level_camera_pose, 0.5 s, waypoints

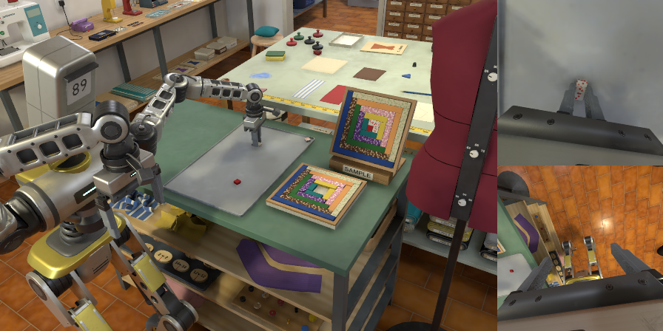R -267 558 678, 0 100 0, -57 0 -82, 110. L -39 904 1498, 0 100 0, -42 0 -91, 19. Base. Camera 927, -4 56 83, 100 8 0
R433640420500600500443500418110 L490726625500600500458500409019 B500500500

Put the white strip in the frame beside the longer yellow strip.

L493715620500600500458500409000
